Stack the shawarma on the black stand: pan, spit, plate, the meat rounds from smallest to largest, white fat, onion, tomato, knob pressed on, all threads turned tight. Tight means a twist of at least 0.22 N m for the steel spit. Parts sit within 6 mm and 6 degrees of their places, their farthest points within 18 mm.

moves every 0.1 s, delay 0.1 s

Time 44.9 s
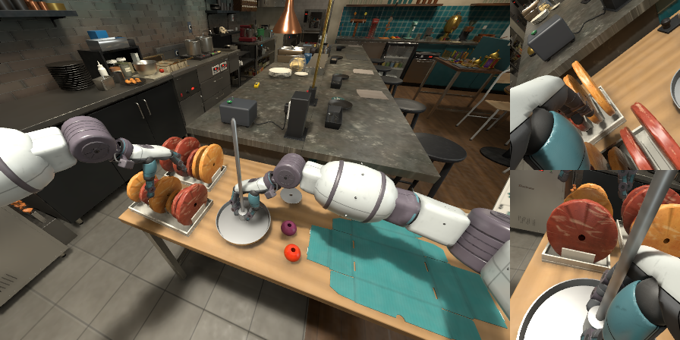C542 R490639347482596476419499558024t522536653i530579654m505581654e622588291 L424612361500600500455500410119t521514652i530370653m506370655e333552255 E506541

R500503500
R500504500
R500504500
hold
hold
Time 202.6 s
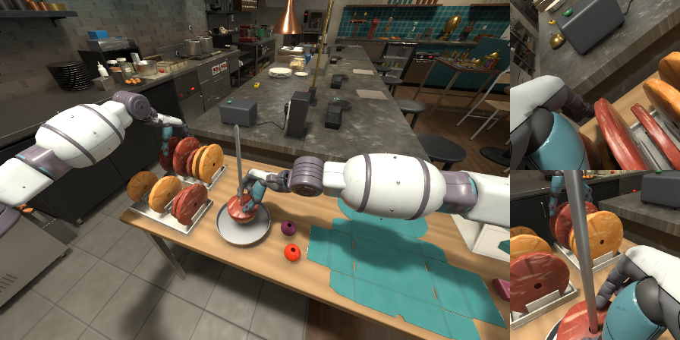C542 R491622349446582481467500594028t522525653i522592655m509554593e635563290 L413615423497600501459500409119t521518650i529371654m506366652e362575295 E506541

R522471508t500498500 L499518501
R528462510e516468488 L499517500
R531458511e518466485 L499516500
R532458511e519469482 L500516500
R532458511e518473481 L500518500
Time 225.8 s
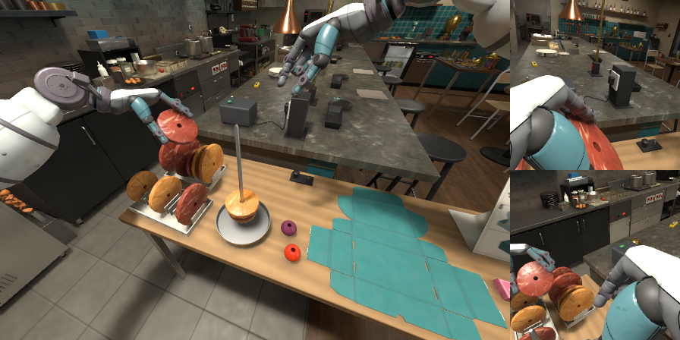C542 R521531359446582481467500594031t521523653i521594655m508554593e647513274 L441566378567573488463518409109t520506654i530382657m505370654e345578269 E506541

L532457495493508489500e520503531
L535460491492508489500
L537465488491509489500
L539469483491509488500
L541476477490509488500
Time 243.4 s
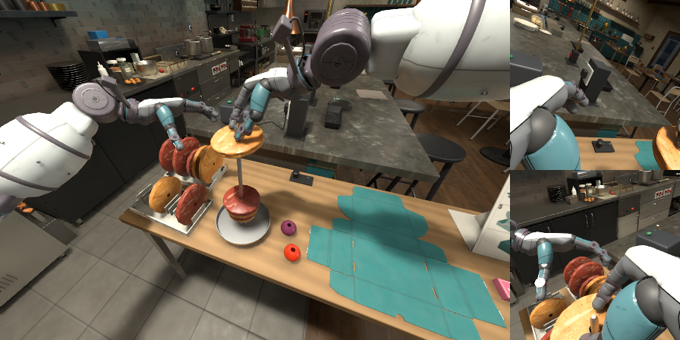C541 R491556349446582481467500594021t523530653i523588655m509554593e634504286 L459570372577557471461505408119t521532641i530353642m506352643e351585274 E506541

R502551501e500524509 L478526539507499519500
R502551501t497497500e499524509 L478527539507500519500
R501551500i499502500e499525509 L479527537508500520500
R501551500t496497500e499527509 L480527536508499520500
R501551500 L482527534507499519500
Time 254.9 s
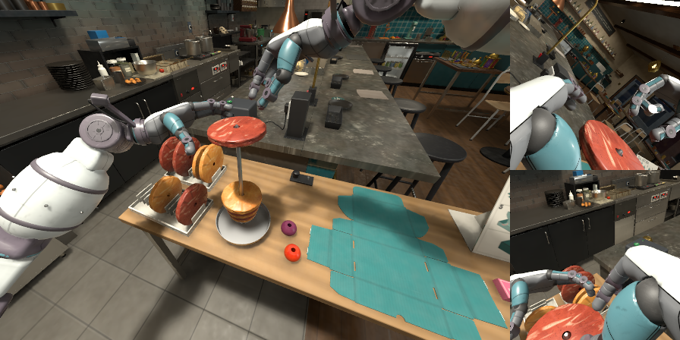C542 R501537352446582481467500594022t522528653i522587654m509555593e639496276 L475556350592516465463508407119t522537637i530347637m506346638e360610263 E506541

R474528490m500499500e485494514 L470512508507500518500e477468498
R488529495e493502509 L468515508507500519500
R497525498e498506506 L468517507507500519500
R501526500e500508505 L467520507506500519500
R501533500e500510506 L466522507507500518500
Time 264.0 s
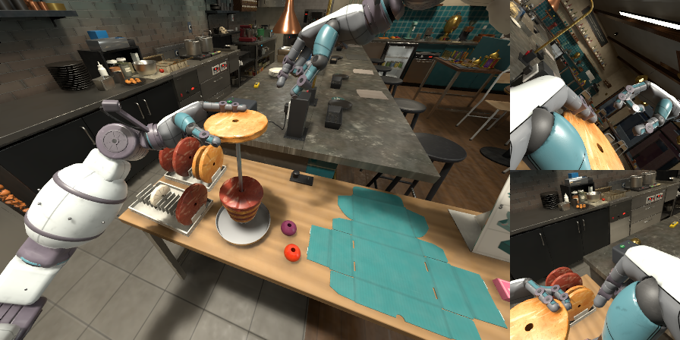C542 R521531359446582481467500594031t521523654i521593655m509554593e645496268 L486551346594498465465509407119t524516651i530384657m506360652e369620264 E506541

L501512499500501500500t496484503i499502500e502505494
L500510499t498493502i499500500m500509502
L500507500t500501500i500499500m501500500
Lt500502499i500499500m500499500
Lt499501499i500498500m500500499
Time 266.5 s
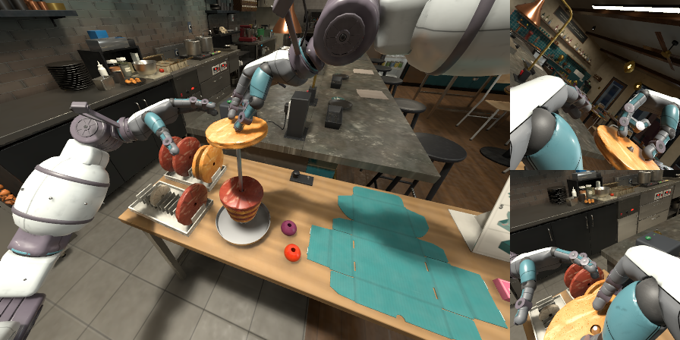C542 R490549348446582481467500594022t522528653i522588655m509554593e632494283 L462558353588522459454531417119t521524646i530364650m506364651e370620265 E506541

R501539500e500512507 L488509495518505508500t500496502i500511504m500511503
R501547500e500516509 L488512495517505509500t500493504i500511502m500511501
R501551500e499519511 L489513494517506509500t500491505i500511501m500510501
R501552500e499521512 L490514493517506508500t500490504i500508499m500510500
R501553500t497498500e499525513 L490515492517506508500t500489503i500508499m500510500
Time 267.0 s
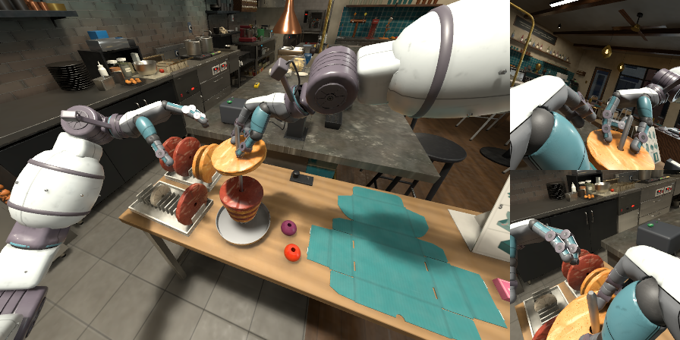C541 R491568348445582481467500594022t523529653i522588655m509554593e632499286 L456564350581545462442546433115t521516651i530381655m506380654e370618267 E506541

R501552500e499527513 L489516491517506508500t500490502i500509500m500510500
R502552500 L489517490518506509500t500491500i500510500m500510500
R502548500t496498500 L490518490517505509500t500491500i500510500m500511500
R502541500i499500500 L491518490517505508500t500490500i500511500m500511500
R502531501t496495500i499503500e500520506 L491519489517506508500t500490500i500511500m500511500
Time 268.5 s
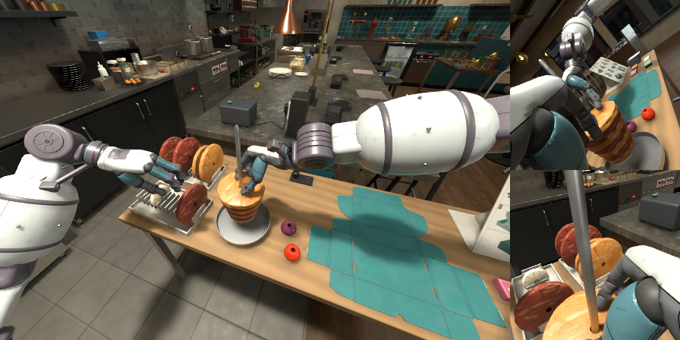C542 R491599348446582481467500594029t520523653i522591655m509554593e632521294 L440596336544589513410544505039t522474653i530415654m505414654e365623250 E506541

Rt502512498i502489498m500499496 L494520492517506509500t501490498i500506499m501503499
Rt501513498i501488498 L495519493517506509500t500499500i500499500m500500499
Rt500506499i500495499m500500496 L496518494517505508500t499500501m500499500
Rt499491502i498509502m500501503 L497518495517505508500
Rm500500503 L498517496517506508500
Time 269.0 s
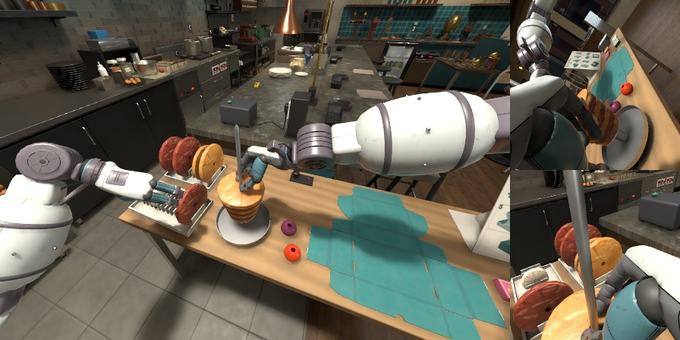C542 R491600348446582481467500594011t522536651i523580653m509554588e632521294 L437606333534586537407526525035t521470653i530414654m506414654e365626239 E506541

Rt499490501i499509501m500500503 L499516498517506508500
Rt499494500i499506500m499501502 L500515501517505508500
Rt500496500 L501513502515504507500e507509487
L501509502512503506500e506507491
Ri499503501 L501505502507502504500
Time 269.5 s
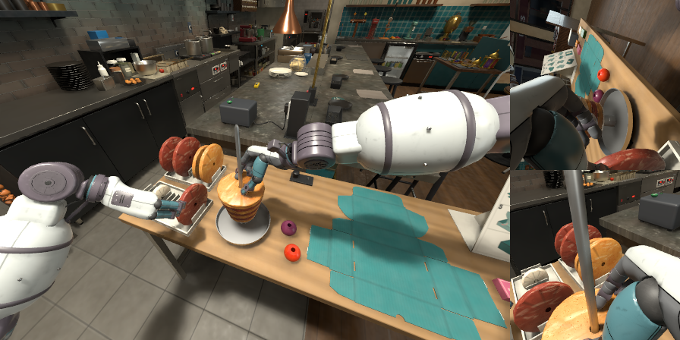C542 R491599348446582481467500594029t521523653i522591654m508555593e632521294 L436613334527576559408504538036t521470654i530414654m506414654e368630229 E506541

Rt500500501
hold
Rt500501500i500501500 L500500500500500500500
hold
R504496502t499499500i499503500 L502505504
R511486505t499499500 L505511510
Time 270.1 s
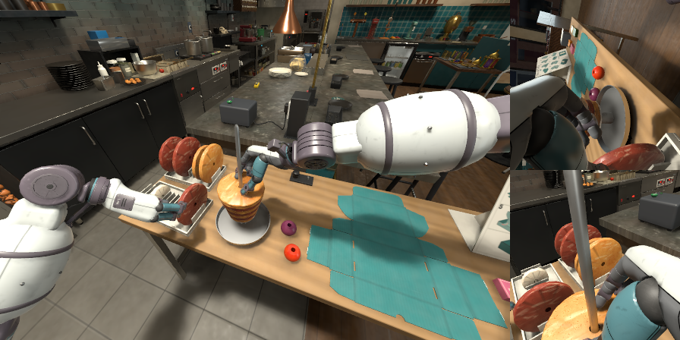C542 R491599348446582481467500594030t522523654i522593655m508555593e632521294 L436614334526574562408500539036t521470654i530414654m506414655e368631228 E506541

R520473508i500501500 L508518516
R527463510i500499500e511463477 L509522519
R530458510e513463473 L509522518
R531457511 L507519515
R531459511 L505515512
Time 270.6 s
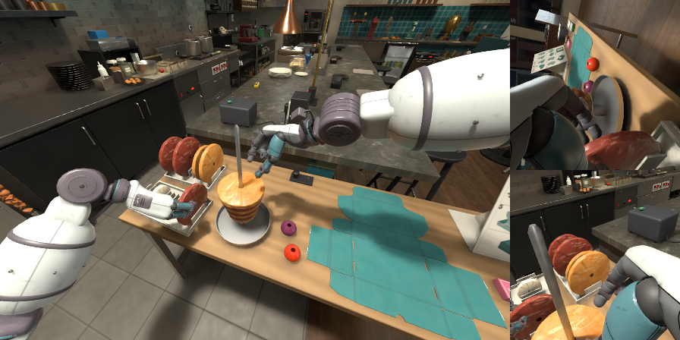C542 R503583353446582482467500595032t521522654i522594655m508555593e637508285 L440624343527574561408500539036t521470654i530414654m506414654e372634232 E506541

R532458512 L504510509t500498500i500499500
R529458510e518502478 L502506505t500495500i500503500m500504500
R525455509e514499481 L501503502t500494500i500504500m500505500
R519451507e508493485 Lt500494500m500505500
R513449505e504491489 L500501500t500495500i500504500m500505500
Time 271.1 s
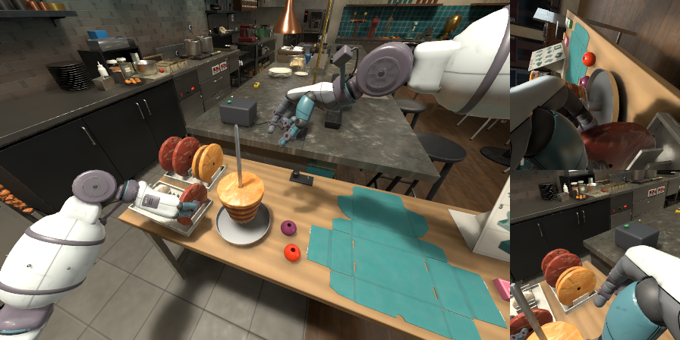C542 R519557358446582481467500595032t521522654i522594655m508555593e646505271 L441628346526574562408500539026t521464654i530417654m506419655e374635233 E506541

R507449503e500487492 Lt500495500i500504500m500505500
R503449502e497485495 Lt500495500i500504500m500505500
R501455501e496486497 Lt500500499i500504500m500505500
R500466500e496490499 Li500504500m500505500
R500481500e497494500 L500500500i500504500m500500499
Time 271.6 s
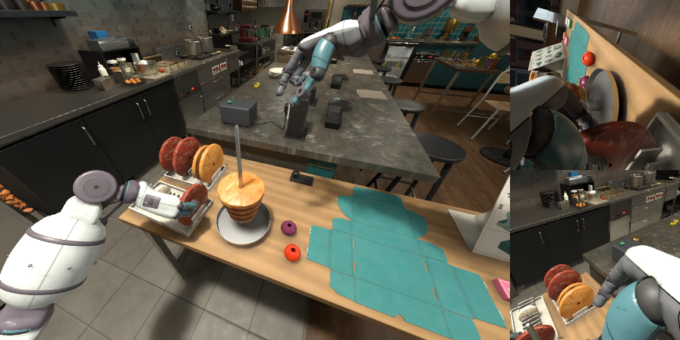C542 R521535359446582481467500595032t521522654i522594655m508555593e646499268 L442628346526574562408500539017t521462653i530423654m506425655e374635233 E506541

R500492500 Li500504500
Li500504500
Li500500499
Lt501488497i500506497m500504499
L500494500t502477493i500513495m500508497
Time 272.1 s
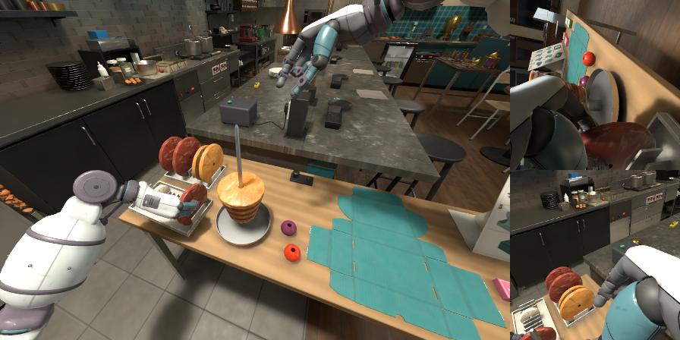C542 R521532359446582481467500594032t521522654i522594655m508555593e645498268 L442628346526574562408500539015t521461653i530426654m506425654e374635233 E506541

R500500500 L500484500t503472491i499517494m500509497e498497509
L500470500t503475491i499517494e496494515
L500460500t502474490i499518493m501510496e493490521
L499458501498501496500
L498464503495502490500m501509496
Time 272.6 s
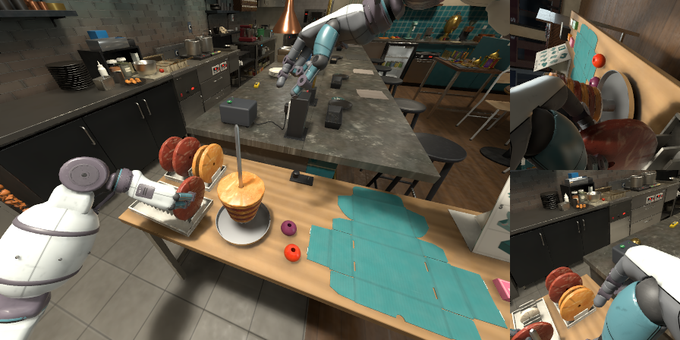C542 R521531359446582481467500594032t521522654i522594655m508555593e645497268 L442615346526574561408500539011t522458652i529427654m506427654e372632239 E506541

L497468505493503485500
L497470507493503483500
L498467509493504482500
L498463510493504482500
L499459511492504482500
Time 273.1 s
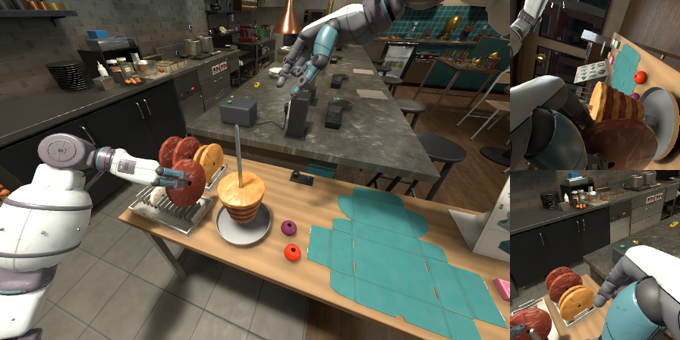C542 R521531359446582481467500594032t521522654i522594655m508555593e645498268 L441598349550571549415530543011t522458652i529427654m506427654e373630250 E506541

R500500500 L501457510492504482500
L502454510493504482500
L503451510493503482500
L504449510492503482500
L506449509492504482500
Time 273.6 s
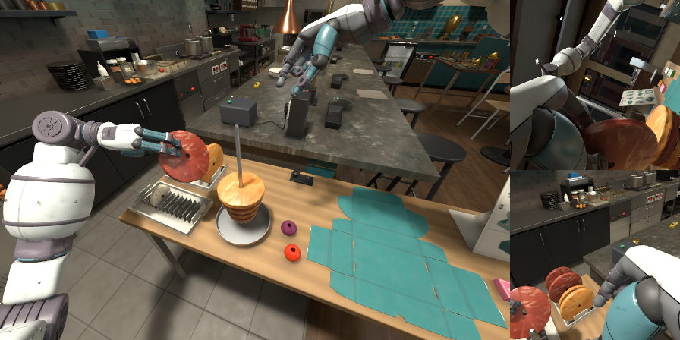C542 R521531359446582481467500594032t521522654i522594655m508555593e645497268 L443573353573558535432561541011t522458652i529427654m506427654e379628264 E506541

L507448508492504483500
L509448507492504483500
L511449505492504482500
L513452502492504482500
L516456500491503482500
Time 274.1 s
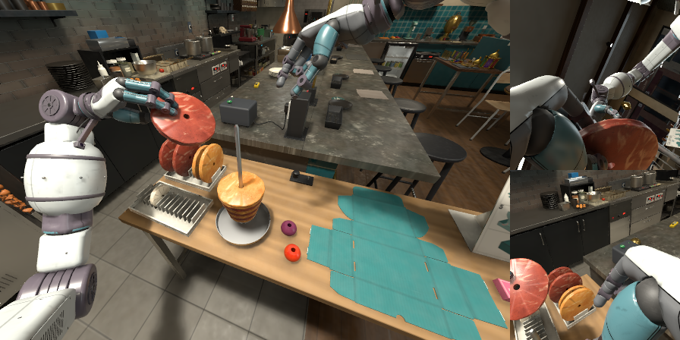C542 R521531359446582481467500594032t521522654i522594655m508555593e645498268 L448546356590537521457584534011t522458652i529427654m506427654e388625279 E506541

L519461497490503483500
L524471494490503483500
L528482490489503483500
L533499487489503483500t502475491i500517494
L537515484489502484500e541538468
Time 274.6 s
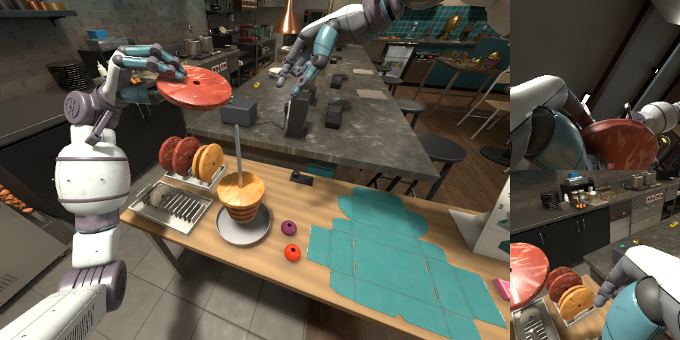C542 R521532359446582481467500594032t521522654i522594655m508555593e645498268 L460530353599513511485597518011t521458652i529427654m506427654e402630284 E506541

L539528484490502486500e544540460
L538534486491501487500e546537459
L533531491493501490500
L526523496496501493500e525517476
L515512498498501496500e509507487
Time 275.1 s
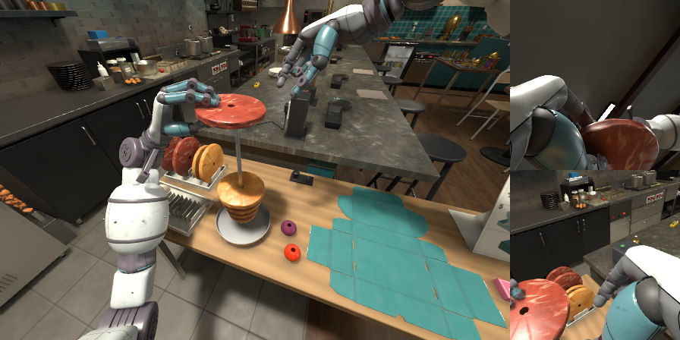C542 R521532359446582481467500594032t521522654i522594655m508555593e645498268 L479543346599493508507600502011t521458652i529427654m506427654e423648266 E506541

L505505500499501498500m500510495e501503494
L500501499
hold
hold
L500499500
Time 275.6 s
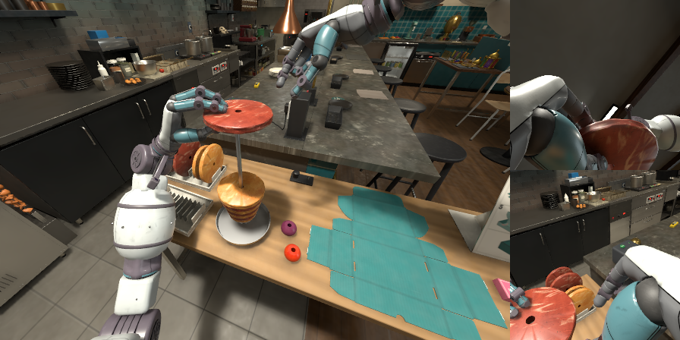C542 R521532359446582481467500594032t521522654i522594655m508555593e645498268 L481545346599491507509600501011t521458652i529427654m505427654e425650263 E506541

L499500500
L497505498501500499500e498502495
L495510496502500498500e497504490
L496511496
L498509498
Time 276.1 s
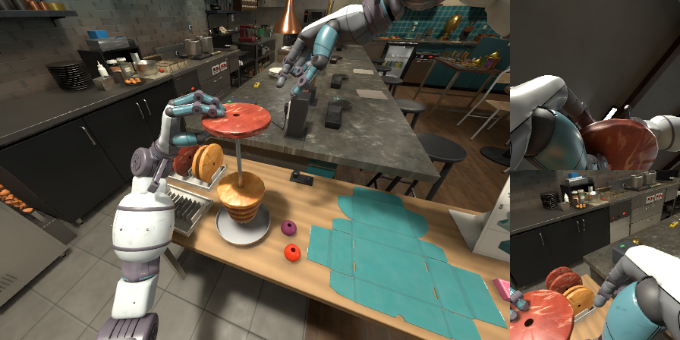C542 R521532359446582481467500594032t521522654i522594655m508555593e645498268 L480548345599489507511599502011t521458652i529427654m505427654e424651261 E506541

L500507500500500502500
L500504500500500506500
L500502500501500510500
L499503500501500512500t501476491i500518493
L499505500500500511500
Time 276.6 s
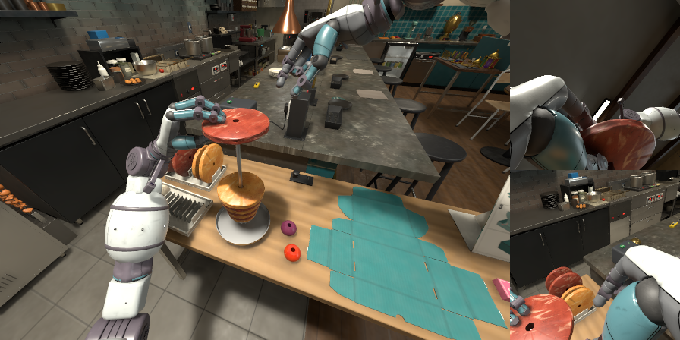C542 R521532359446582481467500594032t521522654i522594655m508555593e645498268 L480551345600499507501600503011t522459652i529427654m505427653e419650261 E506541

L500506501499500508500
L500508501
L500509501500500502500t500482494i500512496m501507497
L499507501t500495499i500503499m500502499
L499504501t500501500i500499500m500499500
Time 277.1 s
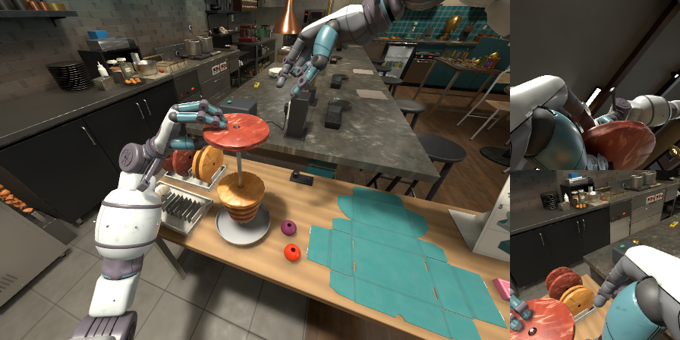C542 R521532359446582481467500594032t521522654i522594655m508555593e645498268 L480554345599508507492600503011t521459653i530427654m506427653e412647262 E506541

L500503500
L500502500t500500499i500499500
Lm500499500
Lt500502500i500497500m500497500
Lt500507500i500492500m500492500
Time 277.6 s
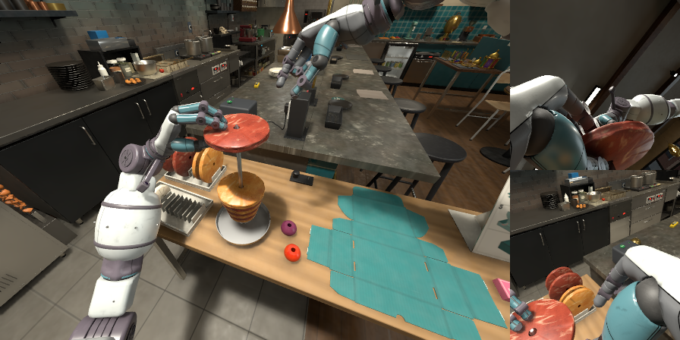C542 R521532359446582481467500594032t521522654i522594655m508555593e645498268 L480555345599508507491600503017t521462653i530424654m505424654e411647261 E506541

Lt500511500i500487499m500488500
Lt500510500i500489500m500489500
Lt500505501m500494501
hold
R497501499t500503500i500496500 L498500500
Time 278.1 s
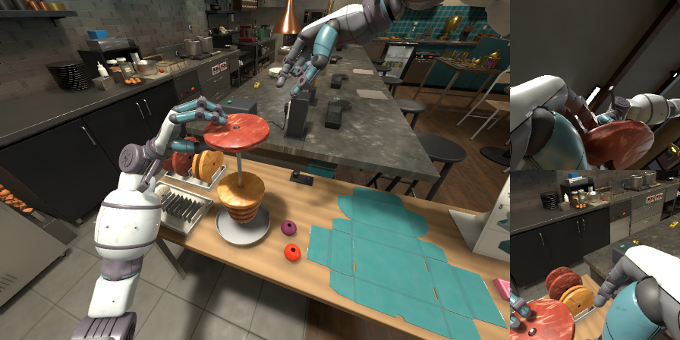C542 R521532359446582481467500594032t521522654i522594655m508555593e645498268 L480555345599509507491600503042t521473653i530411654m505411654e411647261 E506541

R487503495t500502499i500497499 L489500499e492498498
R474507491t501509498i501490498m500500498 L478500499e487497495
R460510486t500502500i500497500m501500500 L463500498e482496493
R451512483t500502500i500498500e481492520 L452501498499499501500t500495500i500501501m501503500e478495491
R448513482t501512498i502488498m500500498 L449503501496498504500t500493500i500504501m501506500e467491489
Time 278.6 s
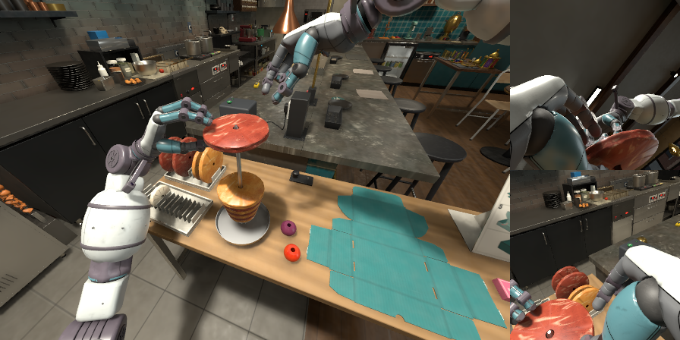C542 R509535355446582481467500594023t522528653i522588654m509555592e641494271 L469555344599509507491600503041t521473654i530411654m505411655e406646259 E506541

R453517484t500500501i500501500m499500500 L454505507492496507500i500505500e459486488
R467523488i499504501 L465507512490493509500t500498499i500503499m500501499e456482487
R481528493t499494501m500500502 L475508516488491511500t501492498i500506498m500502499e457480487
R494527497 L483509518488490511500t500499500i500502500m500502500e459479488
R500525500 L487509519488489511500t500496499i500503500e461478488
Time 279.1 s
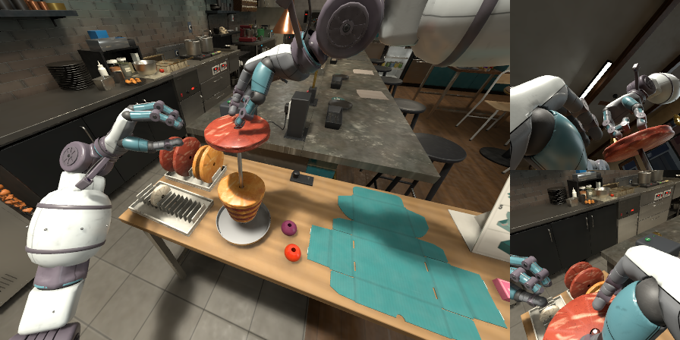C542 R491546348446582481467500594023t521528653i522588655m508555593e632489280 L450559350596525515477596485025t522463652i530418654m506417654e387639253 E506541

R502529500 L489510520488488510500t501488497i500508498m500504499
R501538500 L490510520488487509500t500502500i500500501m499500500
R500546500 L491513520488486507500i500497501m500499500
R500548501t498499500 L493512520489485506500i500496501
R501549500e499519512 L495512520489484505500
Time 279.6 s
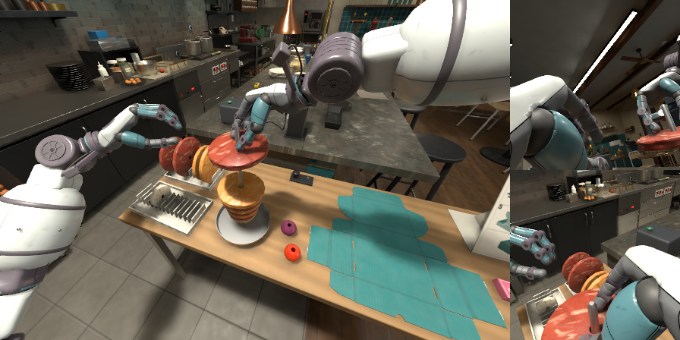C541 R491563349446582481467500594023t523528653i522589655m508555593e631495284 L444566361586544527469586459024t522464652i530419655m506418654e369627247 E506541

R501549500t497499500e498521513 L495512520489483503500
R501550500e500525513 L496514518490483502500
R501547500t497499500e499528513 L496514518490483501500
R501540500t497499500 L497514516491483500500
R501531501t497497500 L498513514492484498500
